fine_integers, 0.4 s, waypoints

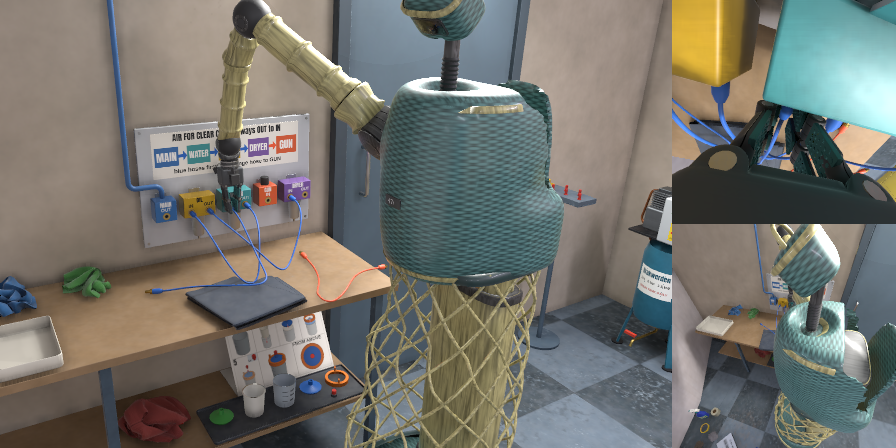R 318 -778 1010, -1 5 -100, -100 1 1, 16. Base. Camera 1121 1188 1774, -50 -79 -36, -85 53 3
31835,-77825,101000,-21802,22133,674,1596,0,0,0

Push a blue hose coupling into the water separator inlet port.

31828,-79100,100884,-21859,22196,557,0,79,0,-9
